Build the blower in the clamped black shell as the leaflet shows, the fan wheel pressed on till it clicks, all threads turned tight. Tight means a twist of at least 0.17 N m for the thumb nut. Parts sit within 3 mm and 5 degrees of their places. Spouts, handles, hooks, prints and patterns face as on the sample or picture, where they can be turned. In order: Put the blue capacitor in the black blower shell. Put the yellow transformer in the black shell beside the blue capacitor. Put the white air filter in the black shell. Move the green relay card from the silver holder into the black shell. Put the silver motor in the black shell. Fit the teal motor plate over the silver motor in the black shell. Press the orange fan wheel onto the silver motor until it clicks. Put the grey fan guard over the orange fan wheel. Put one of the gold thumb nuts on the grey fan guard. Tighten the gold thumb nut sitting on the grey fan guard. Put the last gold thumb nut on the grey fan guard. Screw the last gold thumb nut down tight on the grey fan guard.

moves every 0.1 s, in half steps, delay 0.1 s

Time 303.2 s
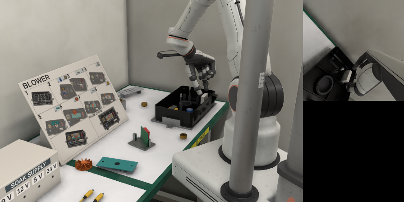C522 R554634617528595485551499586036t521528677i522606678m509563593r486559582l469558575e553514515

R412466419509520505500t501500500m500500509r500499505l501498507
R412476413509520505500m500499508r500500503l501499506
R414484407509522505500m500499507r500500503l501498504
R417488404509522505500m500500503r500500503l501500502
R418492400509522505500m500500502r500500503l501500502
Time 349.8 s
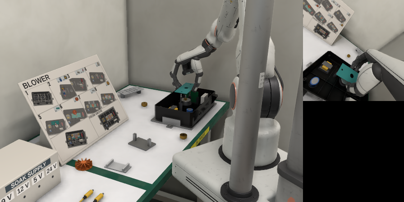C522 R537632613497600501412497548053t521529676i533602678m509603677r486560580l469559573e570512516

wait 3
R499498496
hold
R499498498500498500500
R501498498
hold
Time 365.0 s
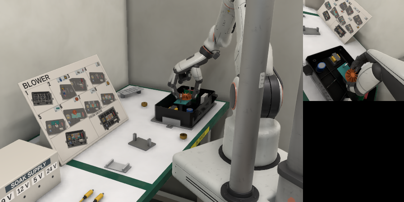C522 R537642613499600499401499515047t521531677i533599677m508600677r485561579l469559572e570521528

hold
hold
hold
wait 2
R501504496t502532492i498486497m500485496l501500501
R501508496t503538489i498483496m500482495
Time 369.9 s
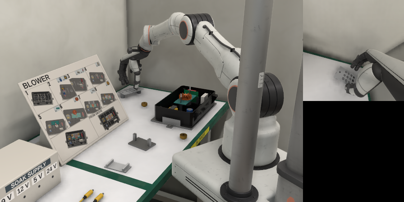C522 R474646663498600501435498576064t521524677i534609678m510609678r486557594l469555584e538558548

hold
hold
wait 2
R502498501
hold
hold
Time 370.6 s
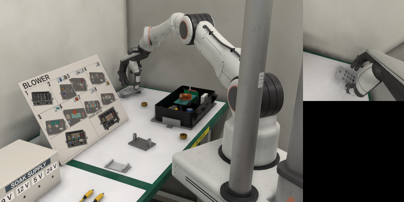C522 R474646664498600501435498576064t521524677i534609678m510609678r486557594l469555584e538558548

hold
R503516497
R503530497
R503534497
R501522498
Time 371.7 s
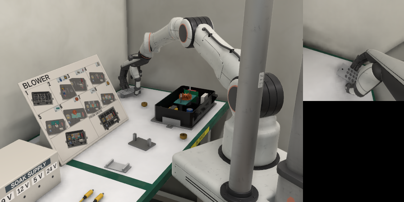C522 R474653663498600501435498576057t522527677i534605678m509605678r486557594l469555584e538561549

Rt500504500i500496500m500495500
Rt500499500i500496500
Rt500501500i500501500m500500499
Rt500506499i499500500m500500499r500500498l501500499
Rt500510499i500499500m500499500r500500496l501501496
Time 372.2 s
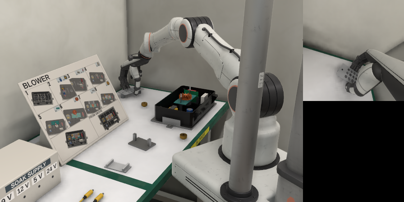C522 R474653663498600501435498576054t522528677i533604678m509604677r486557593l470555584e538561549

Rt500507499m500497500r500500496
Rt500506499i500495499m500495499r500500496l501501496
Rr500500496l501501497
Rr500501496l501501497
Rt501507499r500501496l500501497
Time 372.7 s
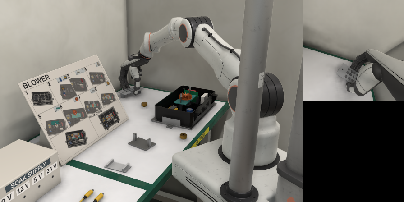C522 R474653663498600501435498576052t521529677i534603678m509603678r486557587l470557578e538561549

hold
Ri500497500r500501496l500501497
R501494498
R501484498
R503468497r499502498l500500499
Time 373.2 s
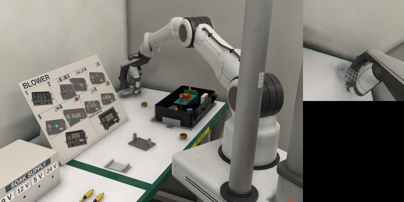C522 R474652663498600501435498576052t522529677i534603678m509603678r486558582l470559574e538560548

R513446491500498500500
R527428485500496500500
R550422470500492500500
R572422458498488499500
R588430446498486499500
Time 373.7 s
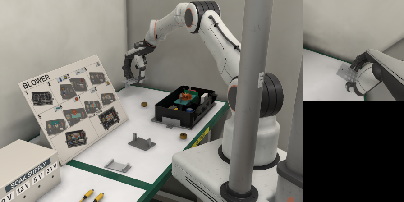C522 R484634658498600502431497572052t522529677i534603678m509603678r486560581l469559573e545542542

R594444439498484499500
R595456433496484499500
R597464429496484499500
R596470425496484499500
R592476422496484499500
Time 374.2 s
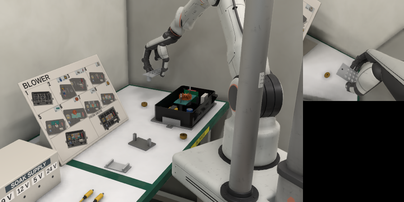C522 R513622637497600503420496561052t522529677i534603678m509603678r486560581l469559573e559521527

R589482419494484498500
R588488417494484498500
R581496417496486499500
R572504422496486499500
R550514439494488498500
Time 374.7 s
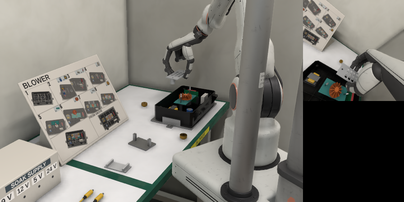C522 R532620618497600503414496550052t522529677i534603678m509603678r486560581l469559573e568510512

R532524459494492498500
R514526479
R506526493
R501514498
hold
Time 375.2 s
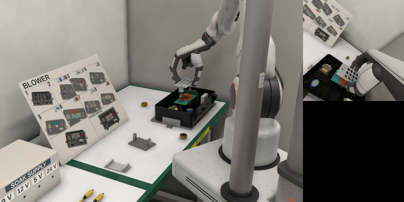C522 R537626612497600500412497547052t522529677i534603678m509603678r486560581l469559573e570511512

hold
R501498498
hold
R502502501
R501506502
R501508502
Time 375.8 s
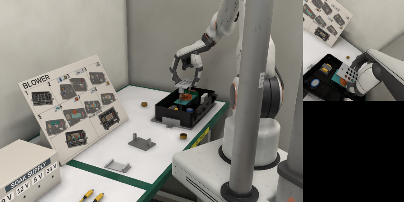C522 R537627613497600500412498547052t522529677i534603678m509603678r486560581l469559573e570511513

R500506500
R499504498
R499502498
R499500498
R499500496
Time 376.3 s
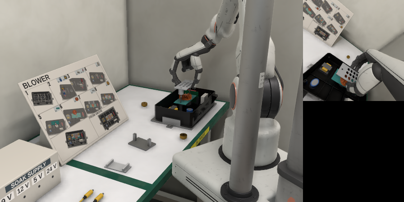C522 R537628613497600500412498547052t522529677i534603678m509603678r486560581l469559573e570511514

R501500496
R503500497
R502502499
R502502501
hold
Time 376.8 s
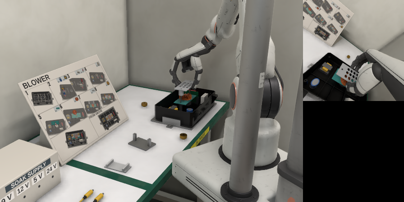C522 R537629613497600500412498547052t522529677i534603678m509603678r486560581l469559573e570512514

R501500498
hold
hold
hold
R501508498
R501520498
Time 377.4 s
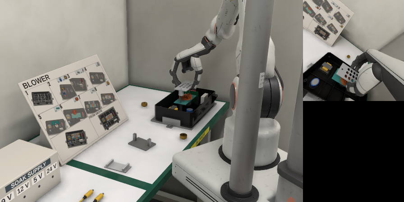C522 R537631613497600500412498547052t522529677i534603678m509603678r486560581l469559573e570512515

R499526498
R499526498
R501522498
R502518499
R501514496
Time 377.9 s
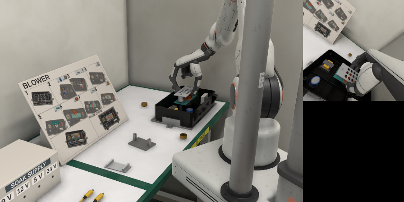C522 R537637613497600500412498547052t522529677i534603678m509603678r486560581l469559573e570514518

R501510496
hold
hold
hold
Rt500504500i499498500m500499500
Rt500501500i500499500m500499500
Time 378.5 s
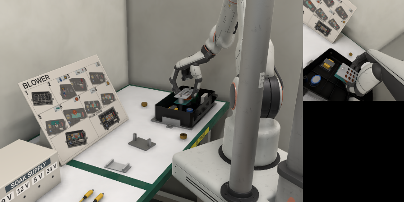C522 R537638613497600500412497547053t522529677i534603678m509603678r486560581l469559573e570514519

Rt500499500i500501500m500501500
Rt500498500i500502500m500502500
Rt500498500i500503500m500503500
Rt500498500i500503500
Rr500499502l500499502
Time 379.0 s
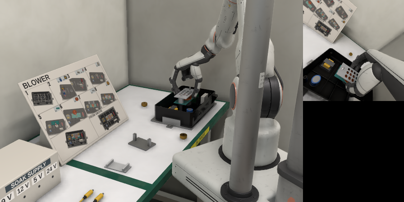C522 R537639613497600500412498547058t522527677i534606678m509606678r486560581l469559573e570514519

Rm500501500r500500505l501497504
R499492498r500499505l501498508
R501480498r501496506l501499506
R501472498r500497505l501500505
R501470498r500498504
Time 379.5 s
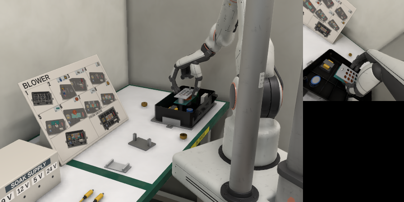C522 R537635613497600500412497547060t522526677i534607678m509607678r486556589l470556582e570513517

R501476498r500500503l500500502
R501486498l500500502
Rr500501502
hold
Rr500501502
hold
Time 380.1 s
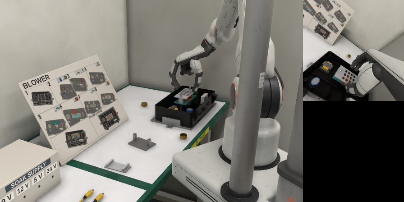C522 R537632613497600500412498547060t522526677i534607678m509607678r486557594l470556585e570512516

hold
Rt500495501i499506501m499494497
Rt499483502i495520502m498475483
Rt500469500i493527501m499458455
Rt500466497i492531497m500466442
Rt500476496i492520496m502484451
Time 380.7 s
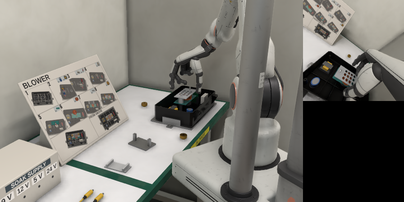C522 R537632613497600500412498547084t521496677i527637679m508565632r486557594l470556585e570512516

Rt500488498i495511497m501497480
Rm501499491
Rm500500496
Rm500500496
R501496498t500507502i500498501
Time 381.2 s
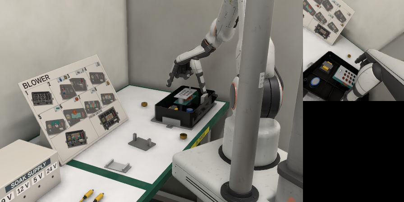C522 R537632613497600500412498547100t521484675i522648676m509562606r486557594l470556585e570512516

R501480498500498500500t500513502i499493502
R500458494500496500500t500515501i499489502
R499430483500492500500t500511500i500489501
R494410469500490500500t500508499i500493499
R493404450500486500500t500511500
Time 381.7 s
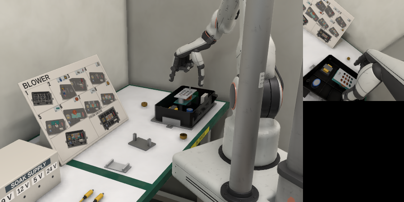C522 R536616608497600501409497542071t521504677i521631679m509562606r486557594l470556585e570508508

R492408431498484499500t500512500i500495499
R491418414498482499500t500512500i500490500
R491432404498480499500t500510500i500490500
R494446395496478501500t500509500i500490500
R497458391496478501500t500509500i500490500
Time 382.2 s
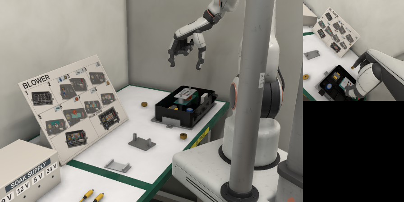C522 R534598586497600501404497526050t521520677i521619678m509562606r486557594l470556585e569501485

R500478404496482501500t500508500i500489500
R501496421496486501500t500509500i500488500
R501512451494490500500t500509500i500487500
R501518473494492498500t500500499i500497499
R501514488496496499500t500505499i500493499m500500497r499501497l501500497
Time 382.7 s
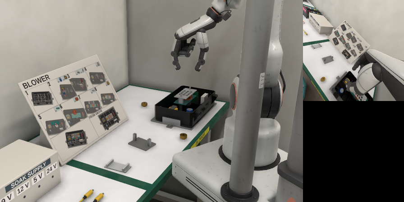C522 R534598568497600500401497515029t521532677i522602678m509562606r486557594l470556585e569500472

Rt500503500i500496500m500501500r499500500l501500500
Rt500503500m500500501r500500501
Rt500499500i500499500r500500501
Rt500504500i500494499m500500498r500500498l500500498
Rt500500501i500498499m500501500r499500500l500499500
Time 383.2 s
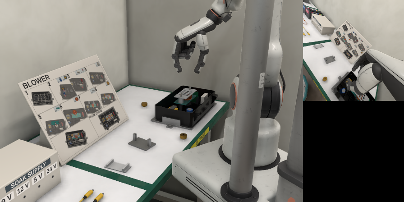C522 R534598568497600499401497514025t521534676i522598678m509562605r486557593l470556584e569500473

R500500500t500503499i500495499m500500498r500500499l500500499
Rt500499500i499502500m500500502r500500501l500500501
R500500500
R500500500r500500501
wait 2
R501502498
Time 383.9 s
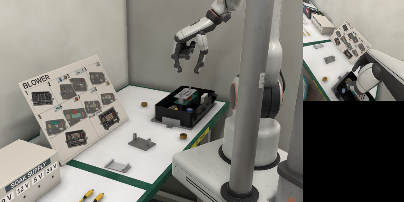C522 R534598568497600499401497514024t521535676i521598678m509562606r486557594l469556584e569500473

R501512498e499512502
R500528500e499530502
R500540500e499540502
R500548500e501542504
R501548498e499540502
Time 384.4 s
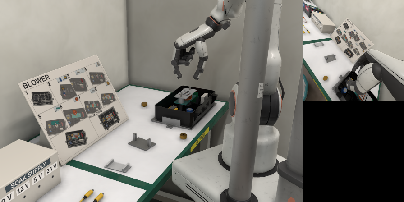C522 R534607568497600499401497514024t521535676i521598678m509562606r486557594l469556584e569507474

R501542498e500540500
R502536499e500540500
R502538501e500540500
R500538500e500540500
R501538498e500540500
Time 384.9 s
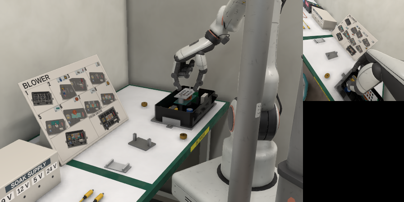C522 R534619568497600499401497514024t521535676i521598678m509562606r486557594l469556584e569519474

R501536498e500540500
R500538500e500540500
R500534500e501540498
R501522498e499536496
hold
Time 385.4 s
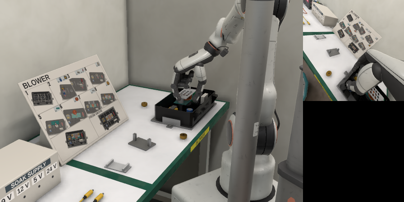C522 R534628568497600499401497514024t521535676i521598678m509562606r486557594l469556584e569529473

hold
hold
hold
hold
R497500487500494500500
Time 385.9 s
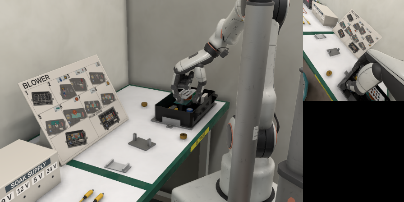C522 R534628568497600499401497514024t521535676i521598678m509562606r486557594l469556584e569530473

R492500471500488500500
R486514446500478500500
R485532427501470498500
R487554428501468498500
R489568435499470498500
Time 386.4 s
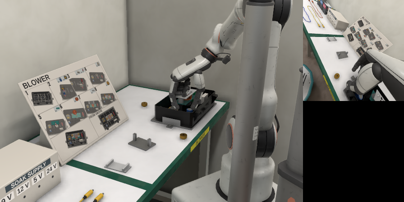C522 R531635553498600500400498492024t521535676i521598678m509562606r486557594l469556584e569530468

R493564457498478499500
R498552479500486500500
R500538492500492500500
R501526498
R500512500
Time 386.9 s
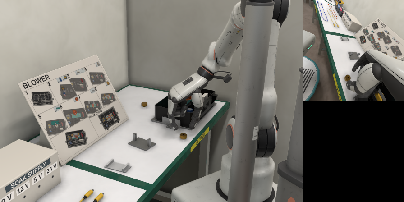C522 R530648547499600500402499480024t521535676i521598678m509562606r486557594l469556584e569530473

hold
hold
R502518499
R502534499
R500534500
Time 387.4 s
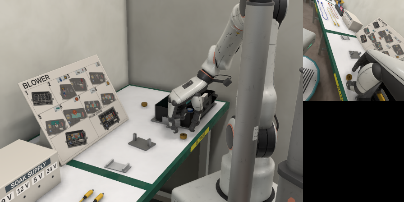C522 R530653547499600499402499480024t521535676i521598678m509562606r486557594l469556584e569530476

R500526500
R501514498
R501502498500500500500
R500498500
hold
Rt500503500i500499500
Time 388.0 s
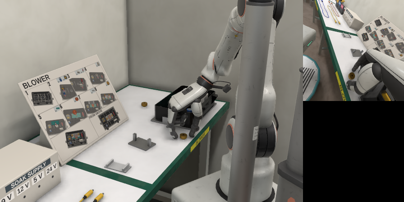C522 R530656547499600499402499480024t521535676i521598678m509562606r486557594l469556584e569530478

Rt500505500i500497500
Rt500505500
Rt500504500i500497500
Rt500504500i500497500
Ri500496500
